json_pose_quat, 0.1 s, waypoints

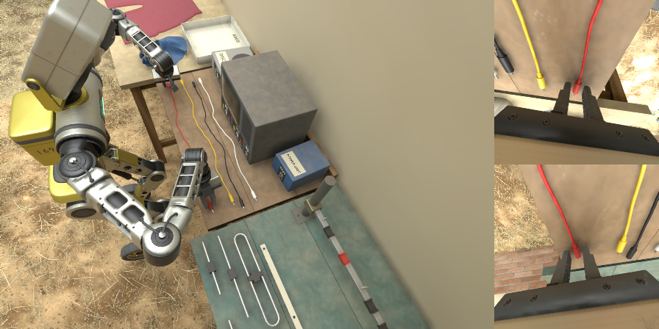R 362 -299 822, 7 -39 -92, 98 18 0, 22. L 323 328 822, 0 40 -92, -100 0 0, 22. Base. Camera 315 -667 1732, 22 46 -86, 95 -31 7
{"right": {"position": [0.362, -0.299, 0.822], "rotation": [0.156, 0.628, 0.751, -0.128], "gripper": 0.022}, "left": {"position": [0.323, 0.328, 0.822], "rotation": [0.143, -0.694, 0.691, 0.144], "gripper": 0.022}, "base": [0.000, 0.000, 0.000]}

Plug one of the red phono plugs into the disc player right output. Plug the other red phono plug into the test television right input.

{"right": {"position": [0.362, -0.299, 0.816], "rotation": [0.156, 0.627, 0.753, -0.127]}, "left": {"position": [0.324, 0.328, 0.818], "rotation": [0.143, -0.693, 0.692, 0.143]}}
